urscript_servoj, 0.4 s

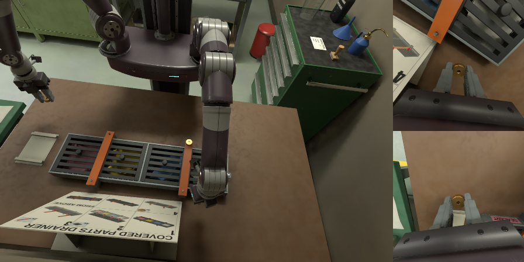R joints 54 18 39 101 -1 21 -70, 256 -461 120, 0 -1 -100, -28 96 -1, 27. L joints 5 62 11 55 0 52 17, 599 234 103, 0 0 -100, -37 93 0, 27. Torso joints 812. Base. Camera 770 166 812, -53 3 -85, -8 99 8
servoj([0.9472, 0.3109, 0.6863, 1.7691, -0.0160, 0.3678, -1.2138]) # right
rq_move(182) # right
servoj([0.0868, 1.0775, 0.1919, 0.9542, 0.0023, 0.9134, 0.2928]) # left
rq_move(182) # left
set_torso([0.812])
set_base([0.000, 0.000, 0.0000])

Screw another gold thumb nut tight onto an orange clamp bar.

servoj([0.6971, 0.3342, 0.6609, 1.7310, 0.0034, 0.4056, -1.0942]) # right
rq_move(209) # right
servoj([0.0787, 1.0352, 0.2116, 0.9992, -0.0028, 0.8970, 0.3841]) # left
rq_move(209) # left
set_base([0.000, 0.000, -0.0002])
